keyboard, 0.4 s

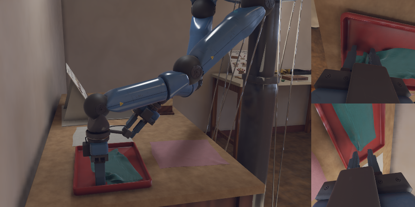R -96 367 1043, -63 76 -15, -74 -64 -18, 24. L -164 435 818, 0 100 1, -23 -1 97, 34. Base. Camera 460, 0 24 97, 100 -1 0

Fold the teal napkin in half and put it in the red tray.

L> f3 x5
